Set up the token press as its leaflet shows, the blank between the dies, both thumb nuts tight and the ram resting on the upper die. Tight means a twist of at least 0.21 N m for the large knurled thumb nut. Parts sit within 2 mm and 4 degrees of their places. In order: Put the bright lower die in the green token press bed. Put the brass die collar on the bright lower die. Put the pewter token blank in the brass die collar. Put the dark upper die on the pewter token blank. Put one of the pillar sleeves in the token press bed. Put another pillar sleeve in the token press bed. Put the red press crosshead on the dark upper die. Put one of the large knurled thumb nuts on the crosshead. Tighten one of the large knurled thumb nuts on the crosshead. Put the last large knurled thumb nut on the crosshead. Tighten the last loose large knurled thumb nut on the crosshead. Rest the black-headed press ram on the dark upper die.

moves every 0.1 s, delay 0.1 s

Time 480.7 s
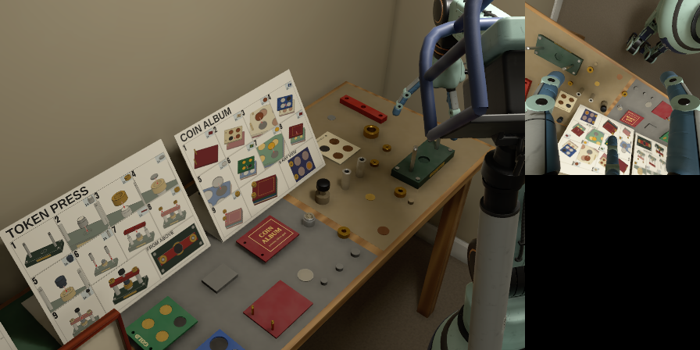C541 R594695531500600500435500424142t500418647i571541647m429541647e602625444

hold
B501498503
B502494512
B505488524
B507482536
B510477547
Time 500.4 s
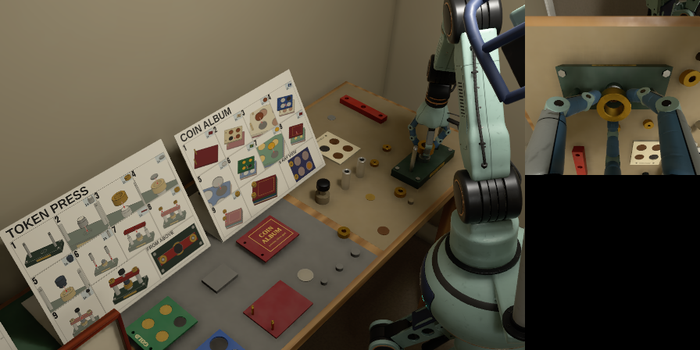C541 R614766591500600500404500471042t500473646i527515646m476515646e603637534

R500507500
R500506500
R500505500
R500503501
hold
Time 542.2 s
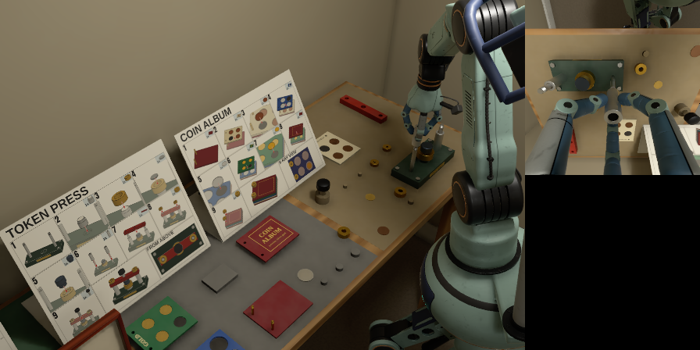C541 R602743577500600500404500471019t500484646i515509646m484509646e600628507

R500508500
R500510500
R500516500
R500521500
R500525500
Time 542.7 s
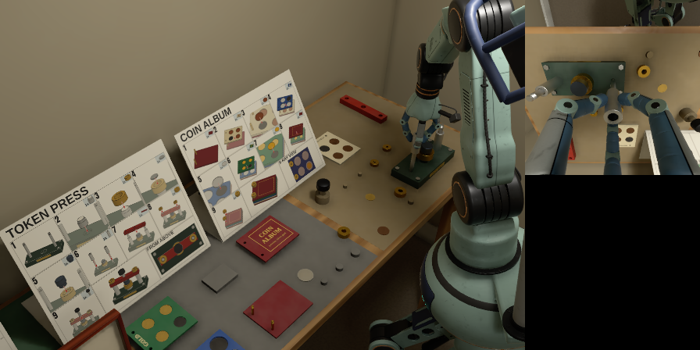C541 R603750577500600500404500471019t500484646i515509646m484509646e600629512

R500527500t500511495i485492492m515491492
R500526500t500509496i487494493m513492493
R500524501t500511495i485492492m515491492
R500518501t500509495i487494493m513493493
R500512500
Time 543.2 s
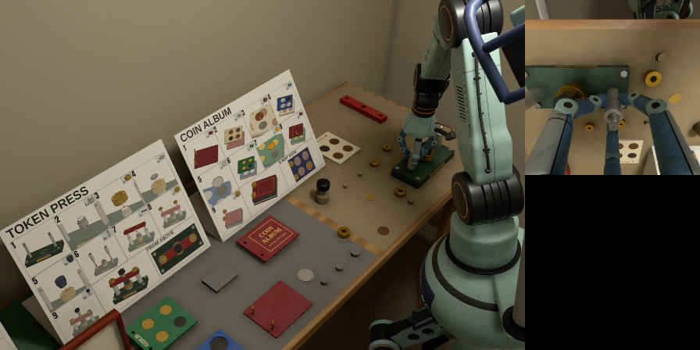C541 R603764577500600500404500471019t500484646i515509646m485509646e598633523

R500506500t500511495i484492492m514492492
Rt500509496i487493493m513493493
Rt500510496i486492493m514493493
Rt500509496i487493493m513494493
hold
hold
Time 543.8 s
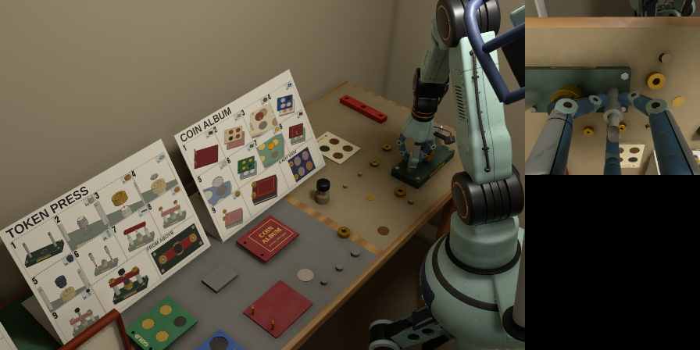C541 R603767577500600500404500471019t500483646i515509646m485509645e598634525

Rt500505498i493497497m506497497
R500499501t500500501i499500500m500499500
Rt500498500i502501500m498501500
Rt500496500i503502500m497502500
R500500500t500493499i505503499m494503500
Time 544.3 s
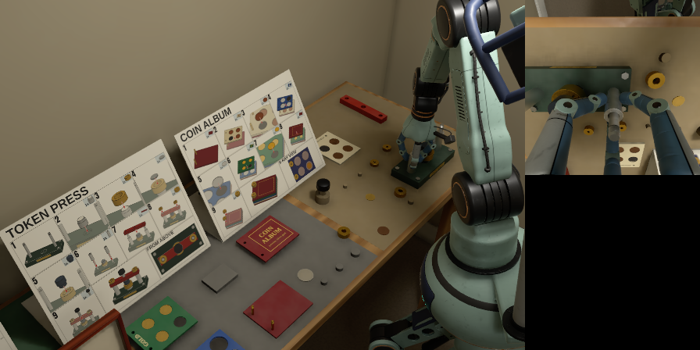C541 R603766578500600500404500471023t500482646i518510647m483510646e598634525

Rt500493500i505503500
hold
Rm498501501
R500493500t500488501i510506501m489506501
R500481500t500480500i517510500m483510500
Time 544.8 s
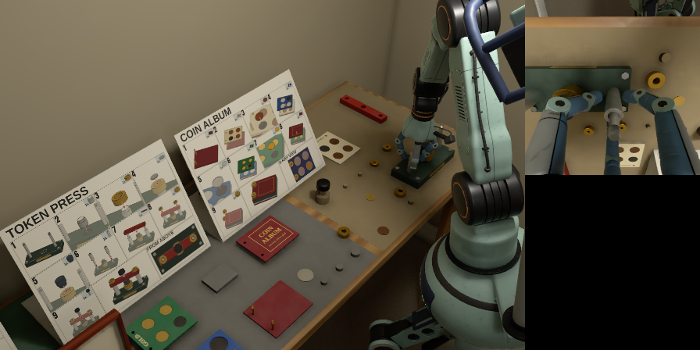C541 R603766578500600500404500471036t500474646i523513646m478513646e598634525

R500469499t500482500m484509500
R500460500
R497461510500498500500
R491470527500495500500
R487485541499493500500
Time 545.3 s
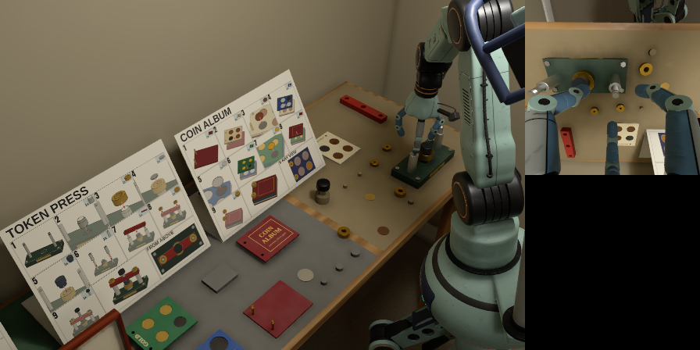C541 R602748581500600501405500469074t500455646i539523646m461522647e600629513

R485499548499491500500
R484508550500491500500
R484512550501492500500
R484514550501492500500
R484515550501492500500
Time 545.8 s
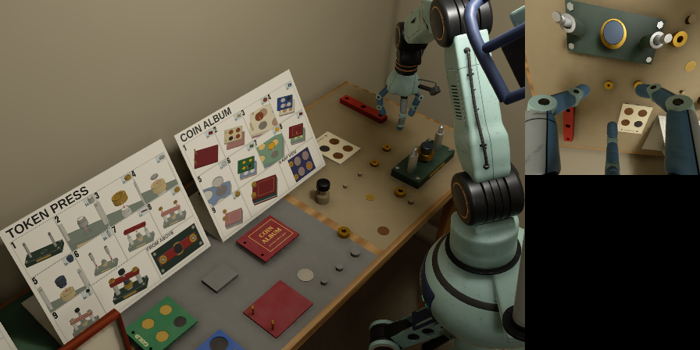C541 R593749607501600499411500455075t500455646i539523646m461522646e597637532

R484515550501492501500
R484515551501491501500
R484515551501491501500
R484515551501492500500
R485515549501492500500
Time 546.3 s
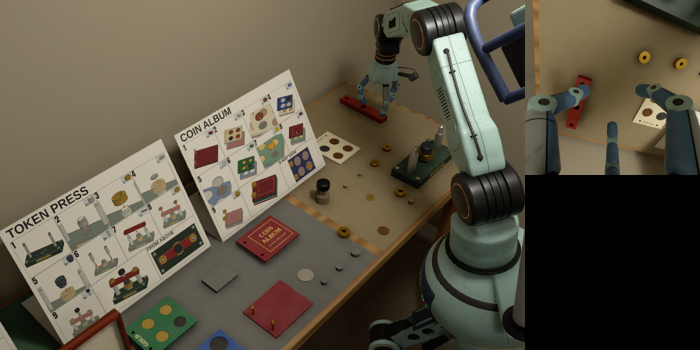C541 R584757635500600499419500441075t500455646i539523646m461522646e594655554

R485516546501492501500
R487517542501493501500
R489518533501494500500
R492517523501496500500
R496514514502498501500
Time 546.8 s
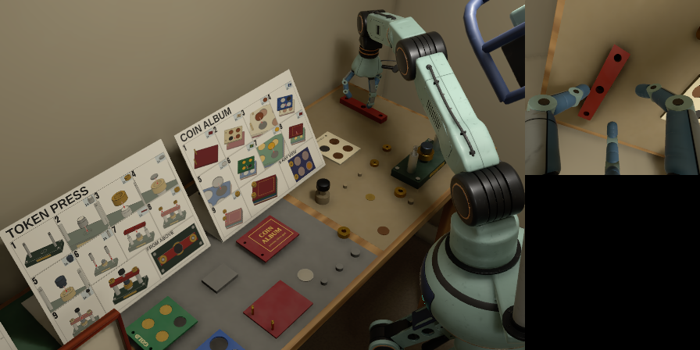C541 R577765656501600499428500431075t500455646i539523646m461522646e593681572

R498510507
hold
R500501501500500500500
hold
hold
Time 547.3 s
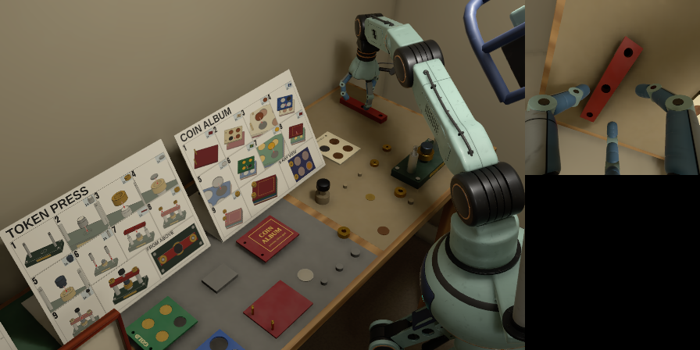C541 R577769659500600500429500430075t500455646i539523646m461522646e593688575

hold
R500507499
R501515498500501500500
R501519499
R500519500500501500500
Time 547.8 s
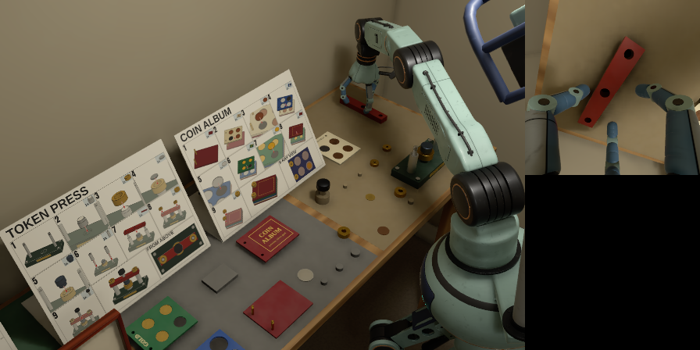C541 R577773658500600500428500431075t500455646i539523646m461522646e593689575

R500515500
R500510499
R500505500
hold
hold
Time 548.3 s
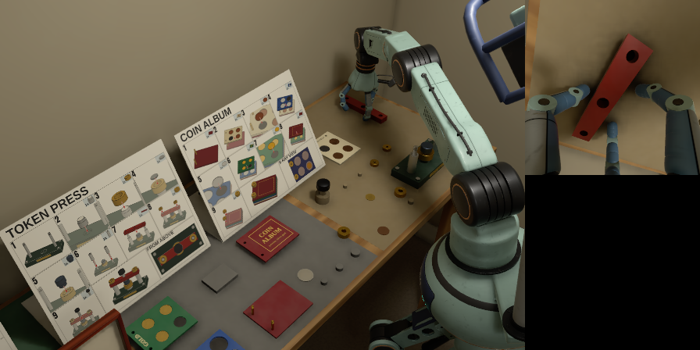C541 R577779658500600500428500431075t500455646i539523646m461522646e592692576

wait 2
Rt500505500i496498500m504498500
hold
Rt500505500i496498500m504498500
Rt500505500i496498500m504498500
Rt500505500i496497500m504498500
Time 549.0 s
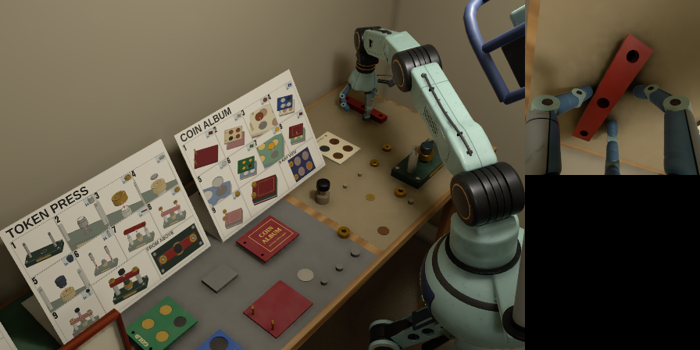C541 R577779658500600500428500431066t500459646i536521646m464520647e592692576

Rt500505500i496497500m504498500
Rt500500501i496497500m504498500
Rt500499500i496498500m504498500
Ri496498500m504497500
Ri496498500m504497500
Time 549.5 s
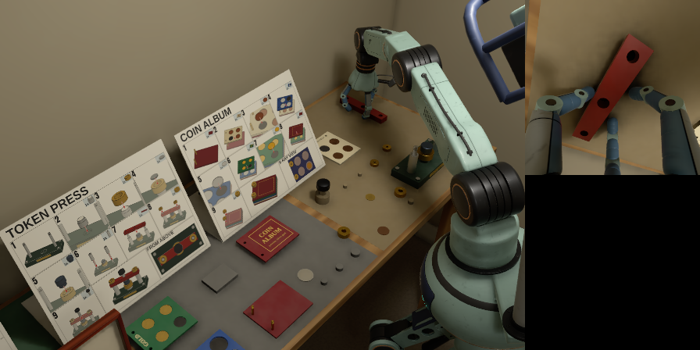C541 R577779658500600500428500431056t500462647i530517647m470518647e592692576

Ri496498500m504498500
Ri496498500m504498500
Ri496498500m504498500
Ri496498500m504498500
Ri496498500m504498500
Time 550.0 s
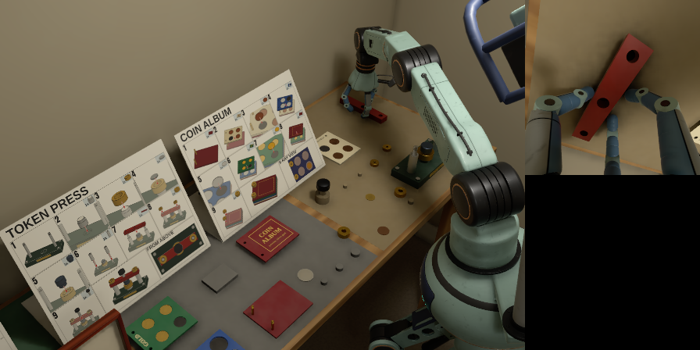C541 R577779658500600500428500431048t500461647i525514646m475514647e592692576

Ri496498500m504498500
Ri496498500m504498500
Ri496498500m504497500
Ri496497500m504497500
Ri496497500m504497500
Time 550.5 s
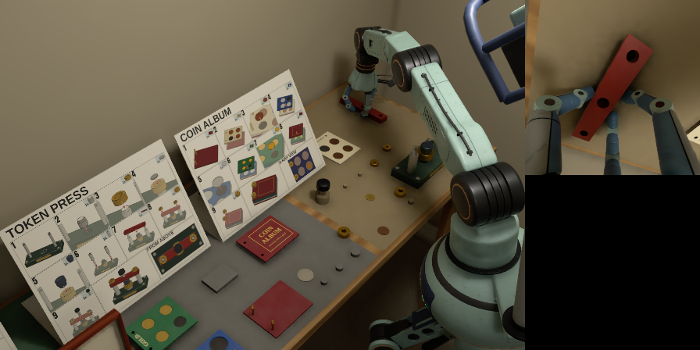C541 R577779658500600500428500431040t500461647i519511647m481511647e592692576

Ri496497500m505498500
Ri496498500m505498500
Ri496498500m505498500
Ri495498500m505497500
Ri495497500m505497500
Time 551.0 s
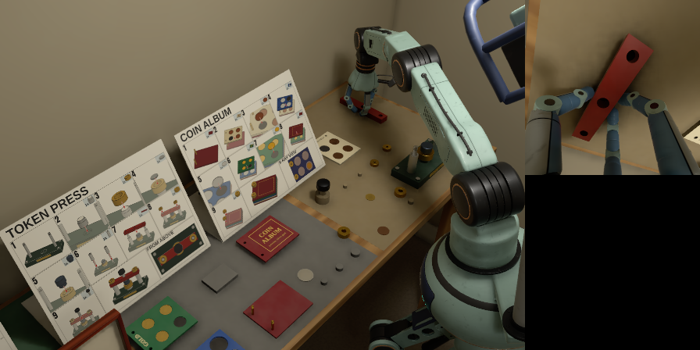C541 R577779658500600500428500431031t500461647i514508647m487508647e592692576

Ri498498500m505496500
R500500500i501500499m505496499
Ri501500499m506496499
Rm507495499
Rt500513496i484490491m516490489
Rt500526491i471483479m529482475
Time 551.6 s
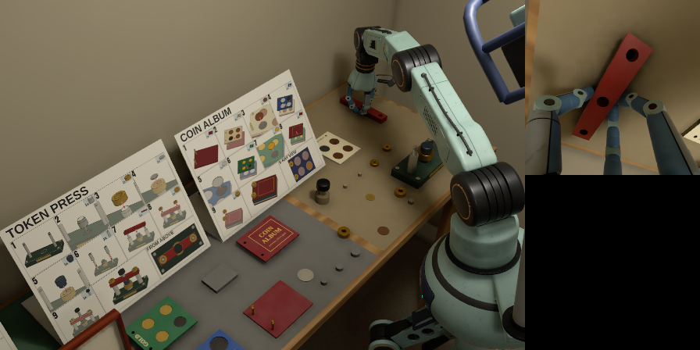C541 R577779658500600500428500431027t500461647i512508646m492506649e592692576

Rt500535485i465479468m534478462
Rm531478466
Ri468480469m532478465
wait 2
R500492499
R501484498500501500500
R504477493500507500500
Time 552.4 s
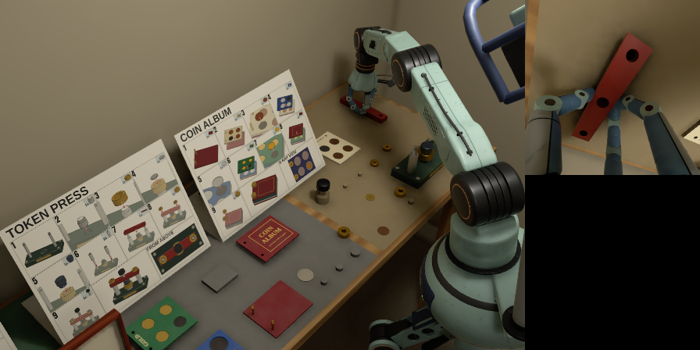C541 R577778658500600500428500431018t500464646i506505644m497505646e592691576

R507473485500513500500
R509475480501516500500
R510479477501518500500
R511482475500518500500
R511483475499517500500
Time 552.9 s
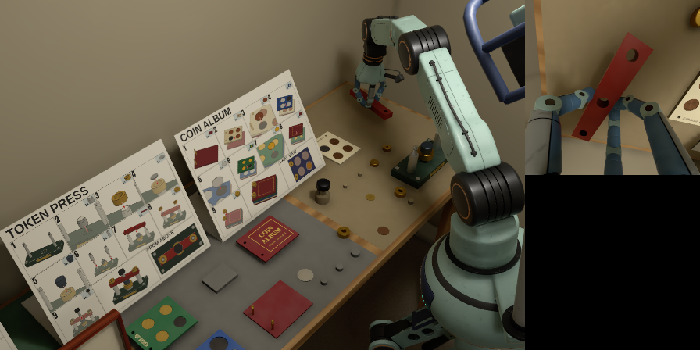C541 R581767650500600501413500450018t500464646i506505644m497505646e593674568

R512484475499518499500
R512485474500518499500
R512485474500518500500
R512486474499518500500
R512486474499517499500
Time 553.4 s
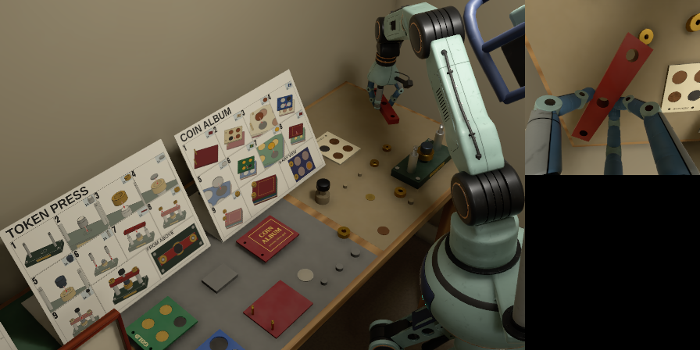C541 R587759636499600501401500483018t500464646i506505644m497505646e595658557

R512486474500517499500
R512486474500518500500
R512486474499518500500
R512485474499518499500
R512485474499518499500
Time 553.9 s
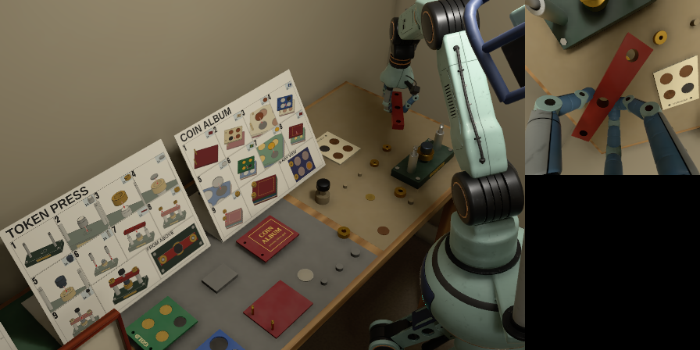C541 R594753622499600501401499517018t500464646i506505644m497505646e597646546

R512486474499517500500
R512487474500517500500
R512488474500518500500
R512488474499518500500
R512490474499517499500
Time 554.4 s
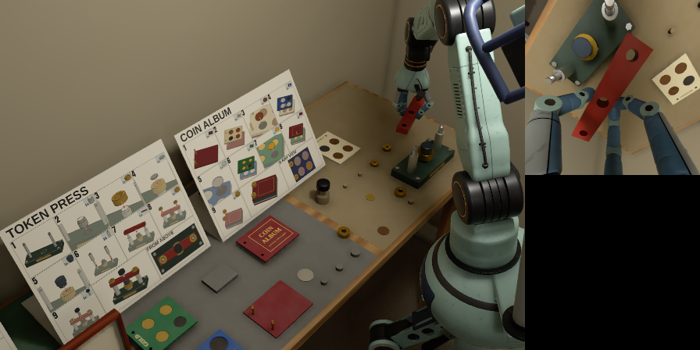C541 R601746607499600501413499549018t500464646i506505644m497505646e600637532

R511494475499515499500
R508499482499510500500
R505503490499505500500
R503503496i469480470
R501500499
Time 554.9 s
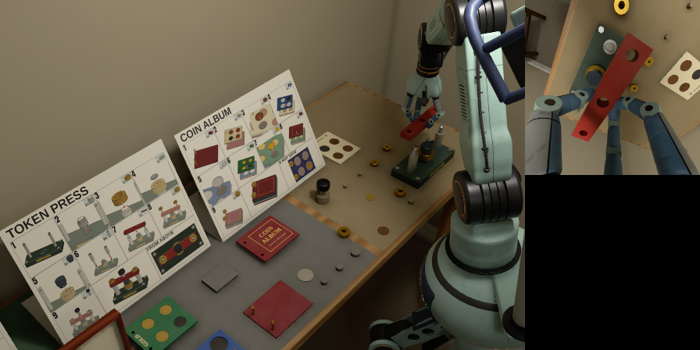C541 R606745596499600500427499568018t500464646i506505644m497505646e601633524

hold
hold
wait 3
R506501496
R513504493
R513506493
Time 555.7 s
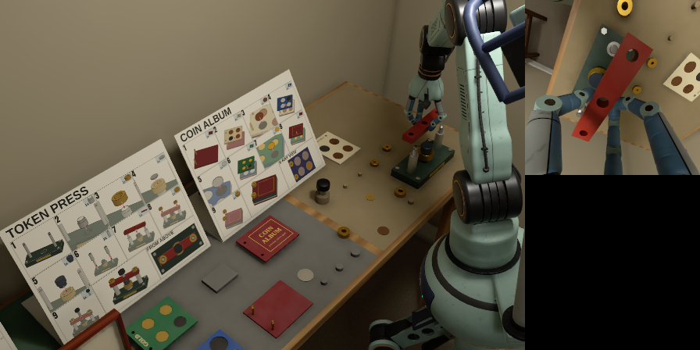C541 R608747595500600500427500568018t500464646i506505644m497505646e601633524

R510507495
R505508497
R501507499
R500510500
R500513500
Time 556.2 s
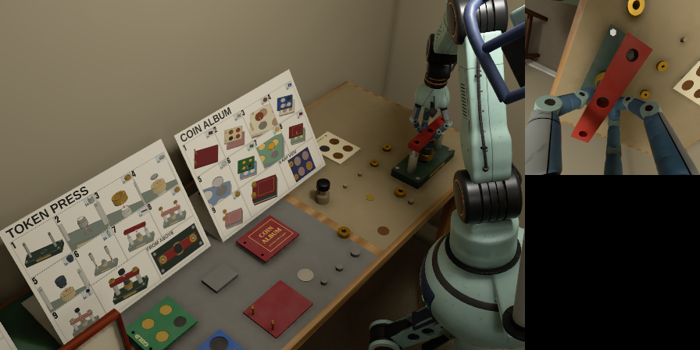C541 R612752593500600500427500568018t500464646i506505644m497505645e603633526

R500514500
R500512500
R500505500500500499500
hold
hold
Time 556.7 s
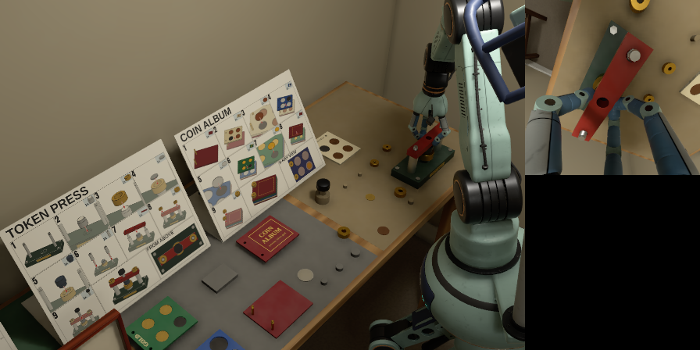C541 R612758593500600500427500568018t500464646i506505644m496505646e602635530

R500500500
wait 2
R500501500t500518495i482489487m519487485
R500500500t500499500i499500500m501500500
Rt500498500i502501500m498501500
Rt500496500i503502500m497502500
Rt500490500i514507500m487507499
Rt500476500i529515502m467517500
Rt500482500i529515502m467516500
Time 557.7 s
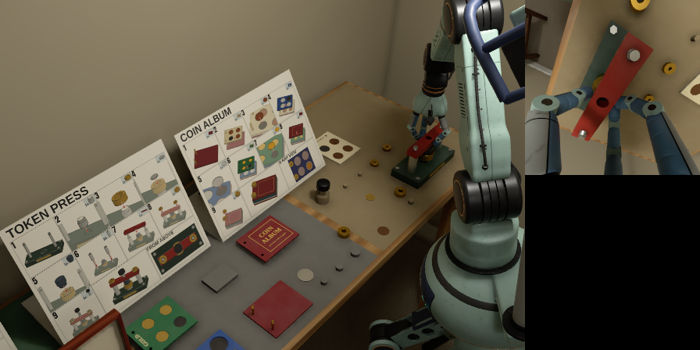C541 R612758593501600500427501568028t500458646i510508644m492508646e602635530

Rt500493500m476511500
Rt500506500i510505500
Rt500510500m497501500
Rt500510500
Ri501500500
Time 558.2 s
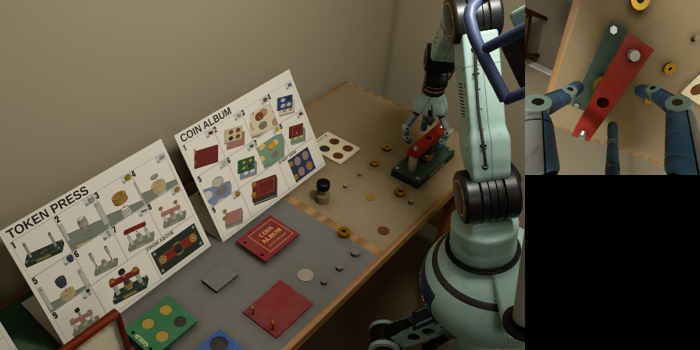C541 R612758593501600500427501568080t500447646i539523646m460523646e602635530

hold
hold
R499489499t500511500i490494500m510494500
R498479496500499501500t500512500
R492478486500494500500t500512500i490494500m510494500
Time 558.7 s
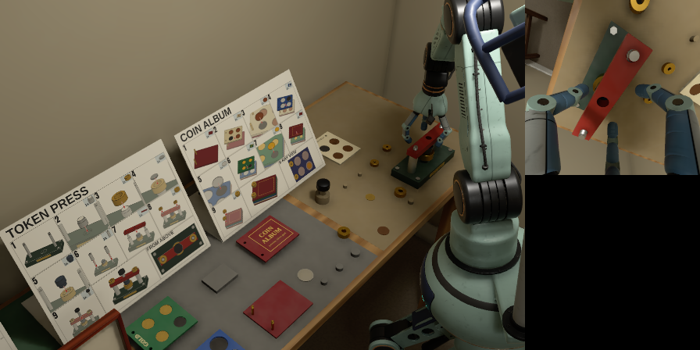C541 R611756593501600500427501568073t500455646i538522646m462522647e602635529

R486482474500489500500t500504499i495497499m505497499
R481487466500485500500t500514496i482490494m518489494
R479492462500484500500t500504499i494497498m506497498
R478497461499483500500t500514497i484491494m517490494
R478501462499483500500t500495502i507504503m493504503
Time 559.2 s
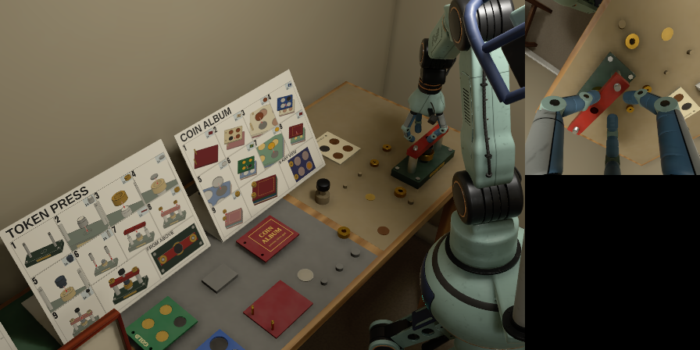C541 R603747579500600501414500551033t500473644i520512643m480512644e600629511

R480509464499483500500t500495502
R482518467499483500500
R487529477499484501500
R493535488499485501500
R497533495500487500500
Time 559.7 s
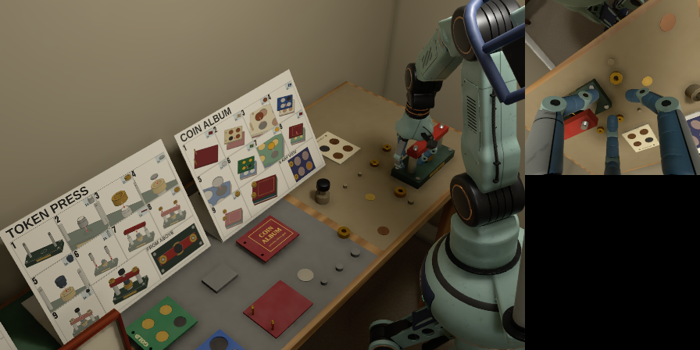C541 R593755560501600500402500521045t500469646i526515646m474515646e599627502

R499528498500490500500
R500520499500494501500
R501513500
R501507500
hold
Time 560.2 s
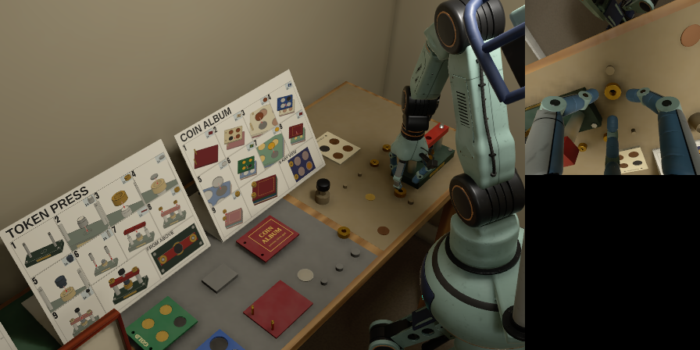C541 R593768559500600500400500505046t500469646i527516646m473516646e595631514

hold
hold
hold
R499507501
R498515501
R499518501
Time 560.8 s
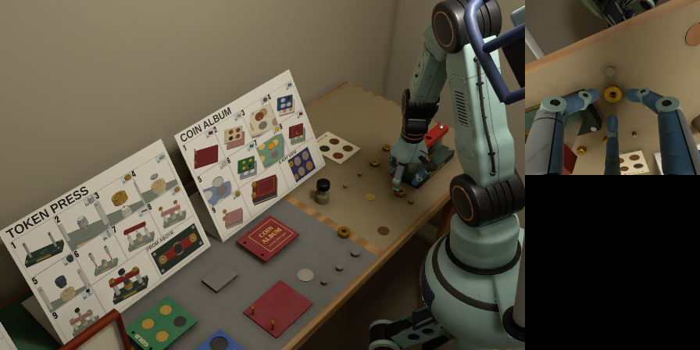C541 R593771559500600500400500506046t500469646i527516646m473516646e594631516

R500517500
R500514500
R500510500
R500505500
hold
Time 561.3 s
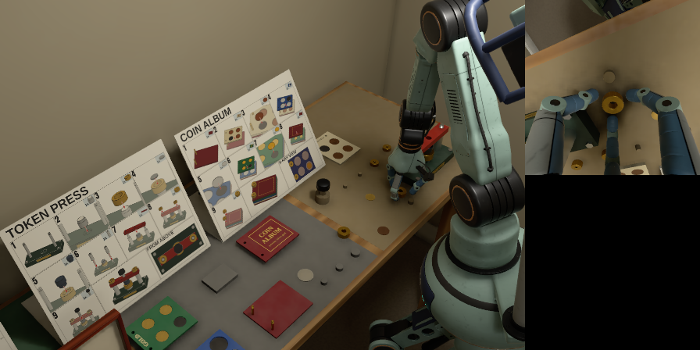C541 R592778559500600500400500506046t500469646i527516646m473516646e591635525

hold
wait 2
Rt500511500i490494500m510494500
hold
Rt500509500i493496500m507496500
Rt500504499i494496498m506496498
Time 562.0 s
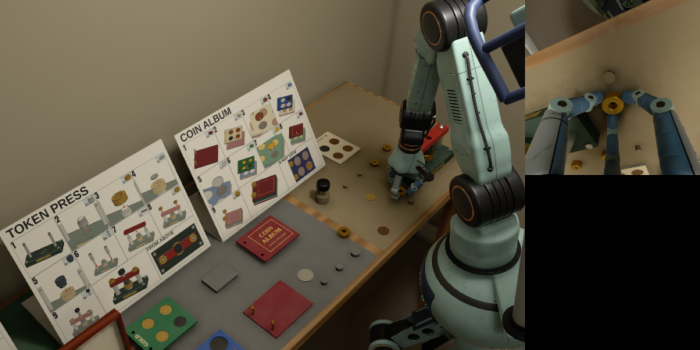C541 R592779559500600500400500506030t500477647i520512647m480511647e591636525

Rt500508496i488493494m512493494
Rt500513493i482490490m518490490
Rt500513494
Ri483490491
hold
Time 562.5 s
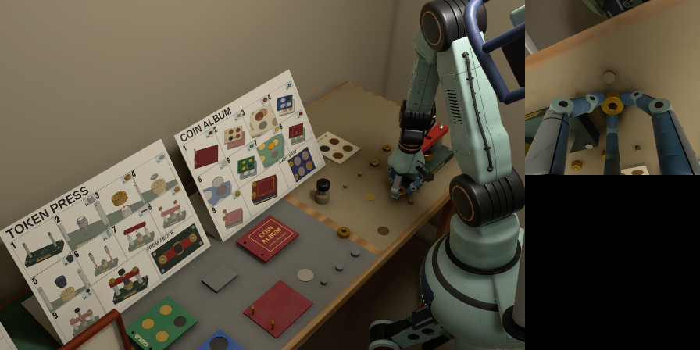C541 R592779559500600500400500506026t500479646i518511646m481510646e591636525

Rm518491491
Rt500513494i483489490m518491490
R500495500t500514494m519490490
R500487500
R500477500500498500500i483489490
R500469500500495500500
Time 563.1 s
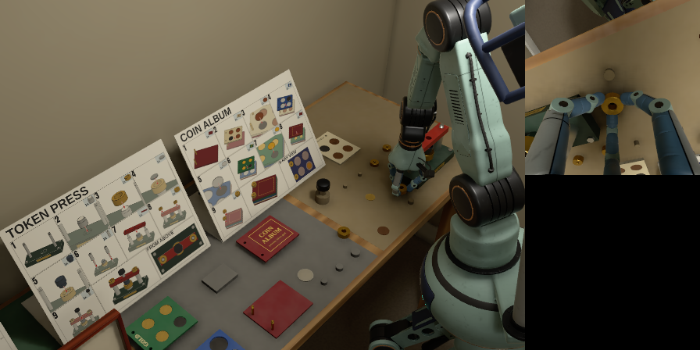C541 R592775559500600500400500505026t500479646i518511646m481510646e592634522

R500462500500493499500
R500456500500492499500
R504454505500491500500
R510456513500490500500
R518465523499490500500
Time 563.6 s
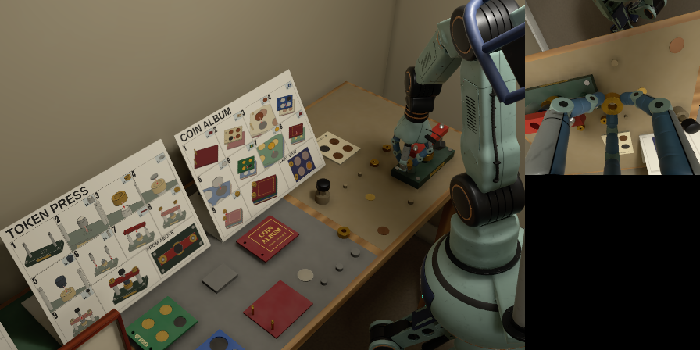C541 R594752561500600501400500491026t500479646i518511646m482510646e599627501

R524476532499491500500
R529486538500491499500
R530494540500490499500
R530498540500490499500
R531499540500491499500
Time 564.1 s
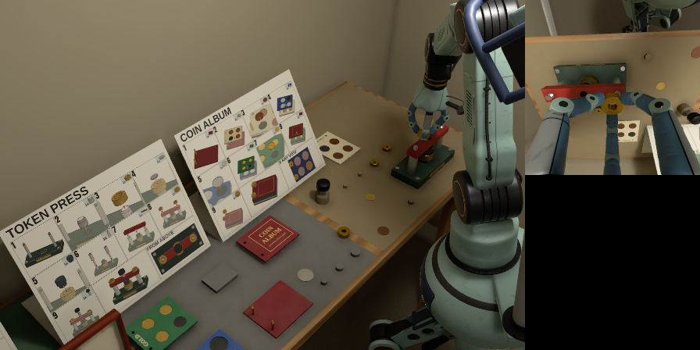C541 R608742579500600500404499473026t500479646i518511646m481510646e601628507

R531500539501491500500
R528502537501491500500
R524505531501492499500
R520507526501494499500i483488491m519491490
R514509518501496499500
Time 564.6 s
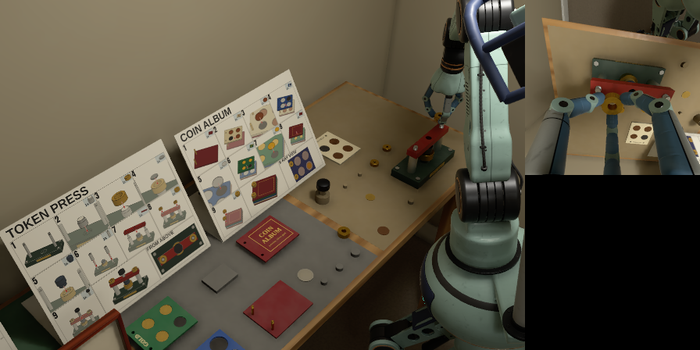C541 R623743599500600499410500457026t500479646i518511645m481510646e606633526

R508510511
R504507505500499500500
hold
hold
hold
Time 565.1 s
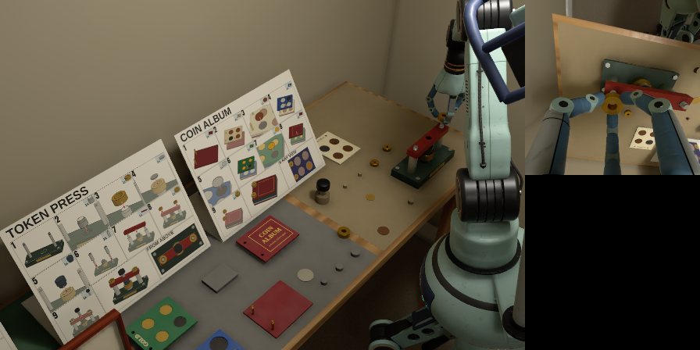C541 R626747603500600499411500454026t500479646i518510646m482510646e609636533

hold
hold
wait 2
R499505500
R499510500
R499510500
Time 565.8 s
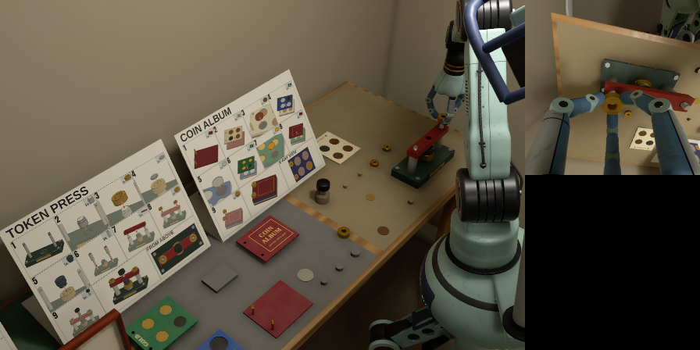C541 R626748603500600500411500454026t500479646i518510646m482510646e609636533

R500508500
R500506500
R500505500
hold
hold
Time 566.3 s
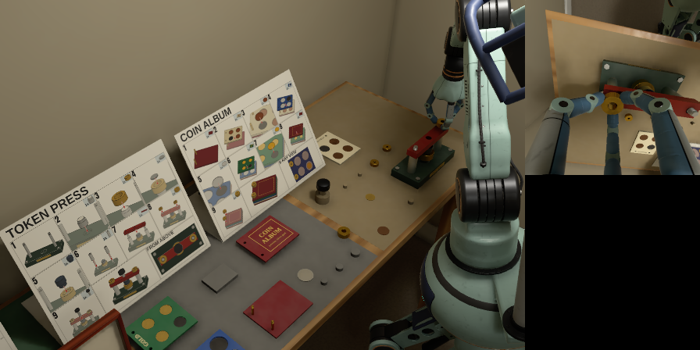C541 R626752603500600500411500454026t500479646i519510646m483510645e609637535

hold
Ri482489489m516491491
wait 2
R499502501501523500500t500518491i478487487m520488488
R499502501501545500500m521488488
R500501500500552500500t500519491i476487486m520487488
R500501500500554501500
R499502500500554501500
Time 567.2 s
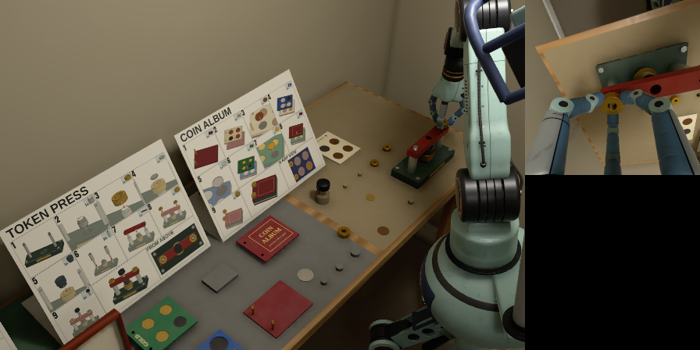C541 R626752603501600500400501506025t500479646i519509645m483511645e609637535

R499502500500554501500
R499501501500554501500
R499501500500554500500
R499502500500553500500
R499502500500554501500
